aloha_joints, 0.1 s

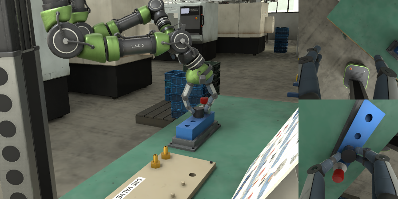R joints -14 3 90 -9 -53 -166, 542 -123 94, 0 0 -100, -100 -5 0, 31, tips 0 -24 145, 12 24 146, -12 24 147. L joints 12 -4 116 40 -94 84, 507 236 219, 37 7 -93, 8 -100 -4, 126, tips 0 75 145, 12 -74 147, -12 -74 147. Torso joints 831. Base. Camera 376 -1107 397, 0 97 -26, 100 -1 -3
[0.205, -0.071, 2.025, 0.700, -1.649, 1.469, 1.00, 0.000, 0.075, 0.145, 0.012, -0.074, 0.147, -0.012, -0.074, 0.147, -0.238, 0.051, 1.563, -0.151, -0.927, -2.905, 0.25, 0.000, -0.024, 0.145, 0.012, 0.024, 0.146, -0.012, 0.024, 0.147, 0.831, 0.000, 0.000, 0.000]

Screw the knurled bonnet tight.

[0.205, -0.071, 2.025, 0.700, -1.649, 1.469, 1.00, 0.000, 0.075, 0.145, 0.012, -0.074, 0.147, -0.012, -0.074, 0.147, -0.275, 0.064, 1.550, -0.343, -0.992, -2.593, 0.12, 0.000, -0.014, 0.142, 0.012, 0.017, 0.144, -0.012, 0.017, 0.145, 0.831, 0.000, 0.000, 0.000]
